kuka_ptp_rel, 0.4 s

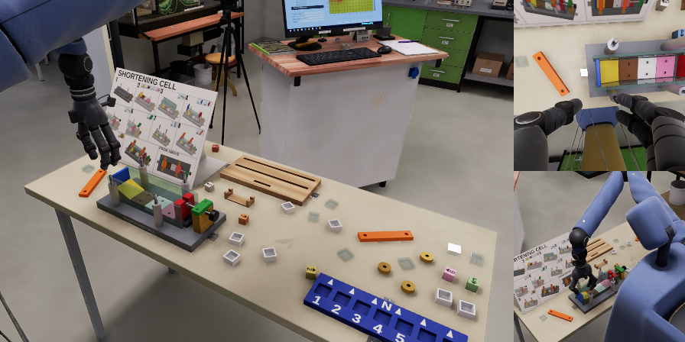R joints 111 19 -117 131 -65 3 -62, 525 -32 169, 0 -5 -100, -18 -98 5, 55, tips 0 -40 176, 15 38 178, -15 38 178. Torso joints 792. Base. Camera -103 -865 727, 75 40 -53, 48 -88 2

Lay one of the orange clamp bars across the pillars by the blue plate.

PTP_REL {A1 0.13, A2 -5.39, A3 1.17, A4 -5.94, A5 1.64, A6 2.14, A7 -15.88}
GRIP(55.4)
